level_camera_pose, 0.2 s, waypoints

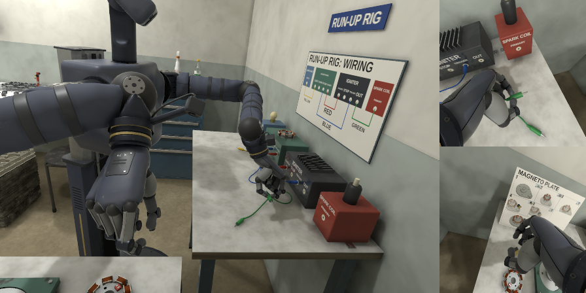R -78 275 284, 25 97 -3, -13 0 -99, 11, tips 17 28 106, 17 66 107, 6 43 74, -10 40 66, -21 39 59. L 192 421 641, -14 91 -39, -95 -23 -21, 1, tips 18 -35 106, 19 -56 108, 7 -45 63, -10 -42 56, -22 -42 51. Base. Camera 494, 4 38 92, 99 -11 0
R481569321525597497487500401011t500500500i500500500m500500500r500500500l500500500 L548605410486591461405477479001t500500500i500500500m500500500r500500500l500500500 B500500500

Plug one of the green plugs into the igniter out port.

L550605413490591459410474464001t500495498i501506497
